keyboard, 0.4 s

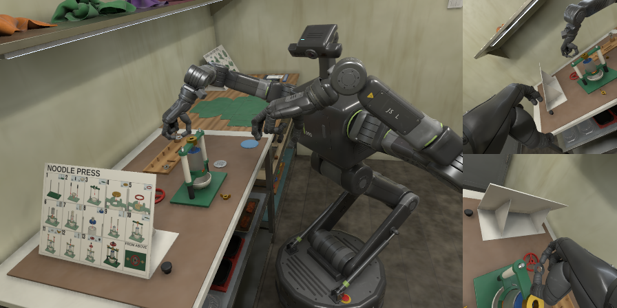R -235 473 1011, 0 100 0, -93 1 -37, 10, tips 18 29 107, 18 63 108, 6 44 64, -10 42 58, -22 41 53. L 73 352 701, -29 96 7, 93 30 -24, 66, tips 15 -6 124, 24 -87 125, 7 -88 125, -10 -41 66, -21 -39 60. Base. Camera 736, -5 48 88, 99 10 0

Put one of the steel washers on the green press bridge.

R> d9 f8 s21 q4 x10 L> x1
